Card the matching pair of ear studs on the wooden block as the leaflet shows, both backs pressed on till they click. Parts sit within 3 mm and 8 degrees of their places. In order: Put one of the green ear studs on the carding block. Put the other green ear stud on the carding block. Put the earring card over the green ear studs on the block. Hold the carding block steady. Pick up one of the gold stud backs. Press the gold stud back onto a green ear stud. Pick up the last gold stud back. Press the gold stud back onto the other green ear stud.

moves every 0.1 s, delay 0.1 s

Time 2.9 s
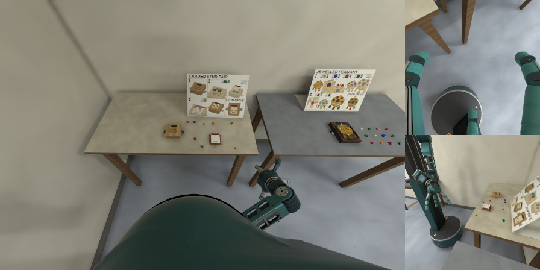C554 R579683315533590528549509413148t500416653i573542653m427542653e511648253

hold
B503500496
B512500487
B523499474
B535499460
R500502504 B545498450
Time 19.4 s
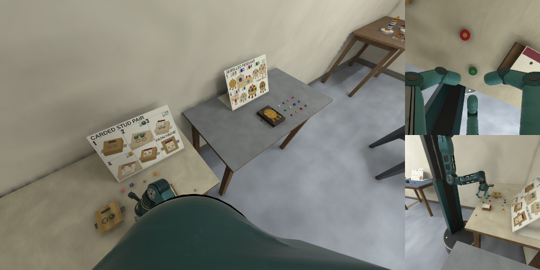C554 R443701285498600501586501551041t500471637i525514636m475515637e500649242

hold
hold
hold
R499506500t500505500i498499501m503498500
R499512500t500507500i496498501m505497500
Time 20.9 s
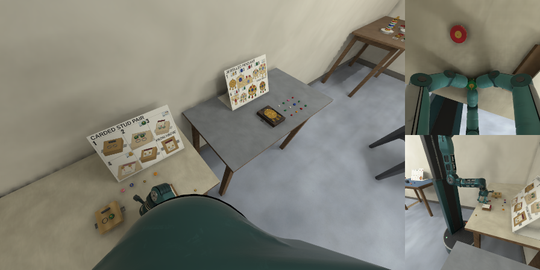C554 R443713286500600500586500551015t500482637i513508638m487507638e499649243

Rm505497495
Rt500503498m504498497
R500499500t500502499i498499499m502499499
R499494500
R499488499
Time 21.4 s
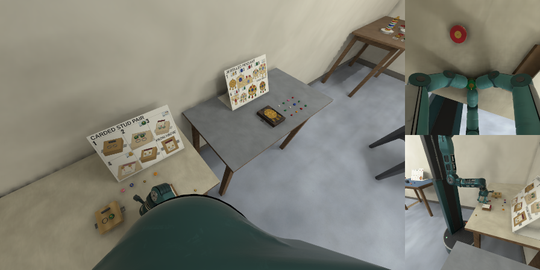C554 R443713285500600500586500551015t500482636i513507636m488507636e499649243

R496479499502500503500
R492471498504499506500
R485467496507498510500
R479467495508498514500
R473471495508498516500i497498498m503498498
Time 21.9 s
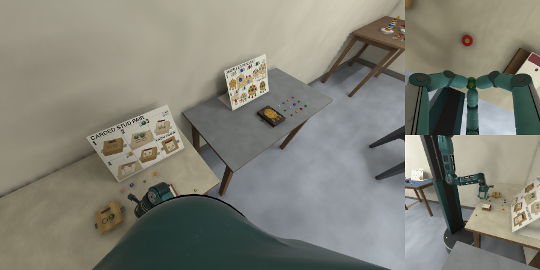C554 R439701285491599506585504552015t500482636i513507636m488507636e502649240

R469476494508497516500t500502499i497498498m503498498
R464482493507497516500i497497498m503497498
R459486493505497514500
R455490493500497506500
R452493493496496497500
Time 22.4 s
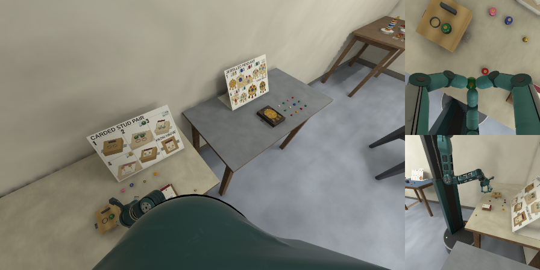C554 R421689282464592518579520558015t500482636i513507636m488507636e505649239

R452498494493497489500i497497497m503497497
R455502495493497485500
R458506495493497484500
R462509494494498484500
R468513495495498485500
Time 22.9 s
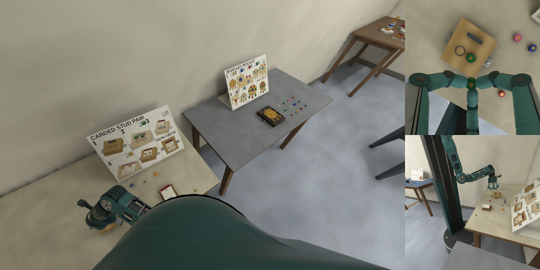C554 R397689278481598506579511560015t500482636i513507636m488507636e479647255

R474516496496498488500
R484517498497499493500
R493515499499500497500i497497498m503497498
R498508500
R500502500i498498499m501498499
